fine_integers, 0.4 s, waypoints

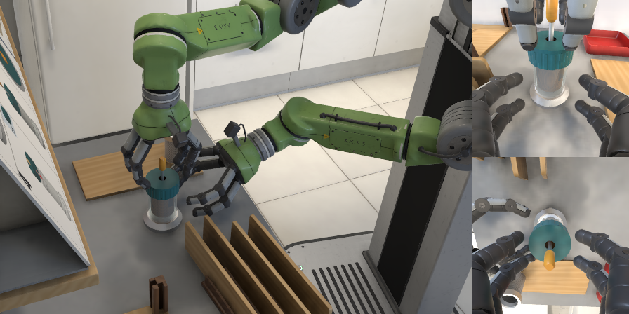R 568 123 123, 0 0 -100, 97 24 0, 60, tips 18 -38 147, 18 37 147, -18 37 147, -18 -37 147. L 520 108 54, 91 24 -35, 25 -97 0, 66, tips 18 41 146, 18 -41 147, -18 -41 147, -18 41 147. Camera 708 989 865, -23 -74 -63, -97 25 6
56762,12274,12335,-19330,-24745,67,5994,1842,-3849,14681,1842,3745,14666,-1842,3745,14666,-1842,-3745,14665,51989,10844,5402,-24484,-3162,-17007,6608,1842,4127,14648,1842,-4082,14683,-1842,-4078,14683,-1842,4076,14683

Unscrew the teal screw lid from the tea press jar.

56809,12172,9528,-18633,-25344,-2,6021,1842,-3836,14679,1842,3755,14681,-1842,3755,14681,-1842,-3756,14681,56265,11939,4275,-23956,-3121,-17641,6623,1842,4117,14645,1842,-4107,14685,-1842,-4107,14685,-1842,4106,14685
